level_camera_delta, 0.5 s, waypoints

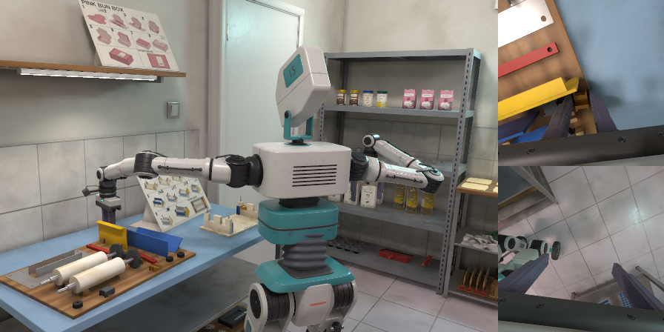R 542 463 1743, 0 100 0, 94 0 35, 128. L -557 607 1564, 0 100 0, -71 0 70, 34. Base. Camera 635, 1 19 98, 100 -3 0

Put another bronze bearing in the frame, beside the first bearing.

R500500500 L500500500500500500466 B500500500
